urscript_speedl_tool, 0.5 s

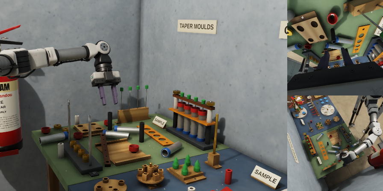R -127 316 1231, 22 88 -43, 88 0 47, 38. Base. Camera 1237, 1 23 97, 100 -3 0

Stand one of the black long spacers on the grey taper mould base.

speedl(in_tool([0.011, 0.002, 0.017, -0.02, -0.07, -0.05]), a=5)
rq_move(167)
set_base([0.000, 0.000, 0.000])
